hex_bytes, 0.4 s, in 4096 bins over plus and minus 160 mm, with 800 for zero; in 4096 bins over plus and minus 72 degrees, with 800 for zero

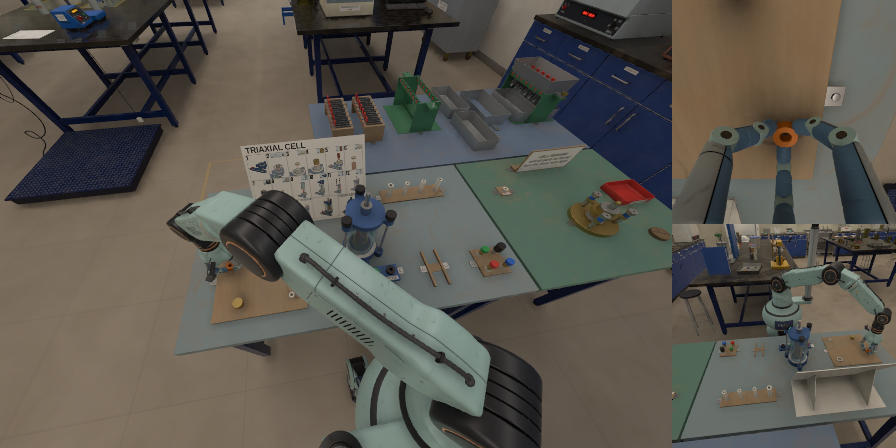R -357 703 317, 0 100 0, -94 0 35, 23, tips 0 -18 146, 17 10 146, -18 10 146. Base. Camera 718, 0 82 57, 100 0 0

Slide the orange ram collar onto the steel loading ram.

800800800800800800F3E8008187FB7E47E47FA8277EF7FC800800800
